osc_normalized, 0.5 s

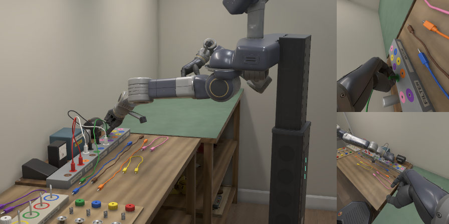R 424 -357 240, -29 50 -82, 87 50 0, 14, tips 15 26 124, 15 66 125, 7 44 74, -10 40 66, -21 39 59. L 697 -55 53, 55 18 -82, -34 94 -3, 0, tips 11 -43 122, 15 -63 126, 7 -45 62, -10 -43 56, -22 -42 51. Base. Camera -442 1829 681, 40 -89 -24, -91 -41 0

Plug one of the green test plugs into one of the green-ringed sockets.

[-0.003, 0.000, 0.001, 0.000, 0.000, 0.000, 0.71, 0.000, 0.000, 0.000, 0.000, 0.000, 0.000, 0.000, 0.000, 0.000, 0.000, 0.000, 0.000, 0.000, 0.000, 0.000, -0.012, 0.022, -0.044, 0.000, 0.000, 0.000, 1.00, 0.006, -0.012, -0.015, -0.002, -0.011, 0.020, 0.000, 0.000, 0.000, 0.000, 0.000, 0.000, 0.000, 0.000, 0.000, 0.000, 0.000, 0.000]
